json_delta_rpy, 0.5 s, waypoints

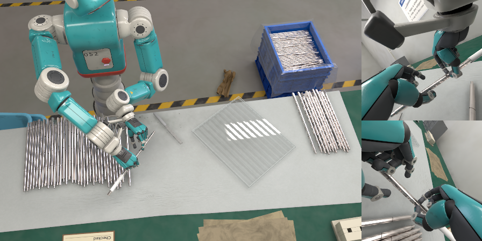R 450 76 68, -8 8 -99, 67 75 1, 1, tips 11 22 72, 12 37 73, 4 30 43, -6 27 38, -15 27 34. L 404 102 87, 64 3 -76, -56 -66 -50, 16, tips 10 -13 82, 10 -49 83, 4 -29 49, -7 -27 44, -14 -25 39. Camera 1006 122 1181, -53 10 -84, 15 99 2

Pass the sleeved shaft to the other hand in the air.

{"right": {"position": {"x": 0.2, "y": 0.0, "z": 0.3}, "grip": 0.00, "thumb": {"thumb_x": 0.9, "thumb_y": 6.0, "thumb_z": -2.7}, "index": {"index_x": 0.8, "index_y": -6.0, "index_z": -3.4}, "middle": {"middle_x": 0.0, "middle_y": 0.0, "middle_z": -0.1}, "ring": {"ring_x": 0.0, "ring_y": 0.1, "ring_z": 0.1}, "little": {"little_x": 0.3, "little_y": -0.5, "little_z": 0.4}}, "left": {"position": {"x": 21.2, "y": -5.0, "z": -18.2}, "rotation": {"roll": 0.1, "pitch": -0.4, "yaw": 1.5}, "grip": 0.14, "thumb": {"thumb_x": 0.0, "thumb_y": -3.5, "thumb_z": 0.0}, "index": {"index_x": 0.0, "index_y": 3.6, "index_z": 0.0}, "middle": {"middle_x": 0.0, "middle_y": 1.0, "middle_z": 0.0}, "ring": {"ring_x": -0.1, "ring_y": 0.7, "ring_z": -0.5}, "little": {"little_x": -0.4, "little_y": 0.0, "little_z": -0.3}}}
